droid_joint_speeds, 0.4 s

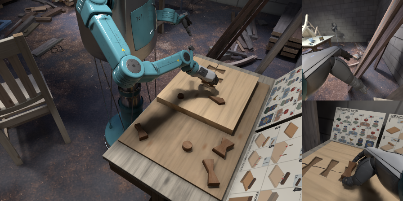R joints 58 30 -89 100 15 -49 111, 484 -4 94, 6 55 -83, 99 -11 0, 37, tips 15 11 124, 15 80 125, 7 45 62. L joints -30 11 -15 144 121 104 -56, 238 366 144, 55 32 -77, 37 -92 -12, 96, tips 15 12 123, 21 -106 124, 4 -106 125. Torso joints 422. Base. Camera 633 -878 793, -34 62 -70, 88 47 -1

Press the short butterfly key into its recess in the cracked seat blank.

[-0.06, -0.12, -0.01, -0.21, -0.05, 0.12, -0.03, 0.77, 0.000, 0.000, 0.000, 0.000, 0.000, 0.000, 0.000, 0.000, 0.000, 0.00, 0.00, 0.00, 0.00, 0.01, 0.00, 0.00, 0.00, 0.000, 0.000, 0.000, 0.000, 0.000, 0.000, 0.000, 0.000, 0.000, 0.001, 0.000, 0.000, 0.000]
